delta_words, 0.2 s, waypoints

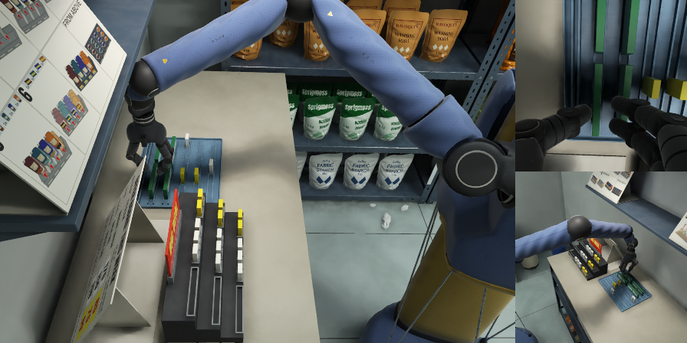R -279 942 974, 1 100 1, 100 -1 1, 22, tips 0 -23 177, 15 21 178, -15 21 178. Base. Camera 1037, 3 70 71, 100 -5 0

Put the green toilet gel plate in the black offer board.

R left 6 down 12 away 2 tipleft 1 open 1t500500500i500501500m500500500 B500500500
